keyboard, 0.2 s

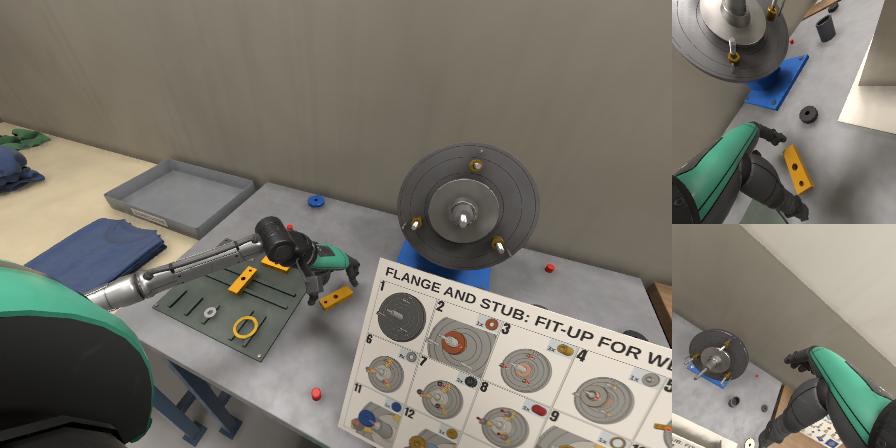R 336 -29 266, 0 100 0, 43 0 90, 96, tips 15 -12 123, 21 106 124, 4 106 125, -13 107 122, -28 104 102. L -11 528 394, -1 100 0, -85 -1 -53, 94, tips 15 9 124, 24 -99 126, 6 -102 125, -10 -40 66, -21 -39 59. Base. Head 26 39. Camera 565, -1 65 76, 100 1 0

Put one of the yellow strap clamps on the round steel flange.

L> d4 f7 x3 thumb 0 -4 0 index 0 2 0 middle 0 3 0
